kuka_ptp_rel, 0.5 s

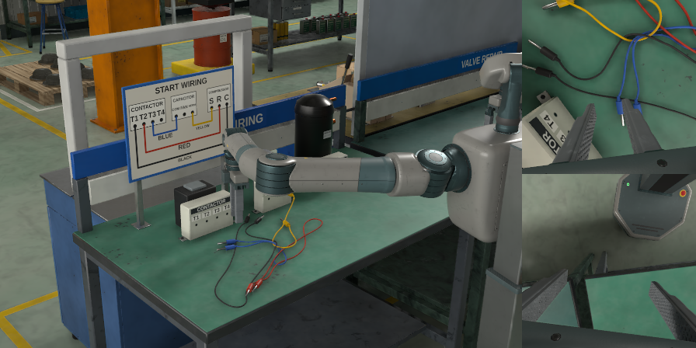R joints 98 59 -58 141 -56 109 -90, 342 -278 257, 0 0 -100, 0 100 0, 128. L joints 110 79 -113 90 94 -87 92, 521 626 88, 0 0 -100, -99 14 0, 42. Torso joints 680. Base. Camera -1347 1407 1066, 84 -39 -38, -42 -91 0

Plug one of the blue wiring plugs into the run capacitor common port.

L: PTP_REL {A1 -1.40, A2 1.37, A3 0.25, A4 -0.88, A5 -0.69, A6 1.26, A7 -0.30}
